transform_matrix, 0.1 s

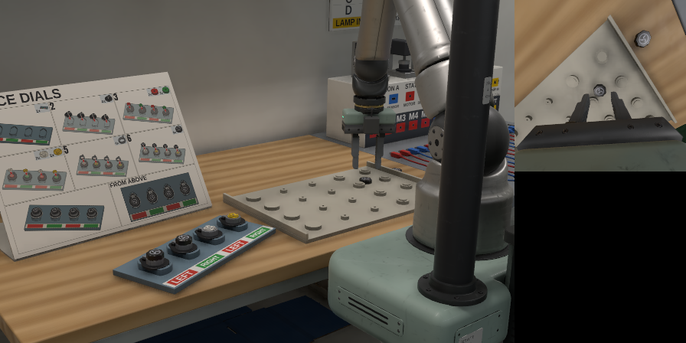R 486 -239 54, 0 0 -100, -57 -82 0, 39. Base. Camera -608 863 507, 77 -56 -29, -59 -81 0
matrix: 0.821 -0.571 0.000 0.486 -0.571 -0.821 -0.001 -0.239 0.001 0.001 -1.000 0.054; gripper: 0.039
base: 0.000 0.000 0.000

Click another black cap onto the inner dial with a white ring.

matrix: 0.821 -0.571 0.001 0.486 -0.571 -0.821 -0.002 -0.239 0.002 0.001 -1.000 0.051
